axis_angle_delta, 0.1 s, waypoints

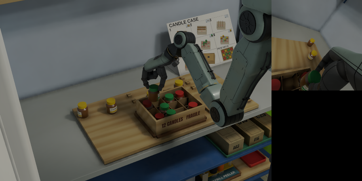R 587 -60 1007, 2 1 -100, 88 48 2, 20, tips 20 30 149, 20 84 150, 8 53 76, -13 51 68. Base. Camera -394 895 1860, 64 -55 -54, -68 -74 -5

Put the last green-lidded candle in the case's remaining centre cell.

position: -6.1 -7.3 -0.2; rotation: -0.42 0.91 0.06 1.3; gripper: 0.5; thumb: 0.1 1.4 -0.3; index: 0.2 -1.4 -0.3; middle: 0.0 0.0 0.0; ring: 0.0 0.0 0.0
base: 0.0 0.0 0.0
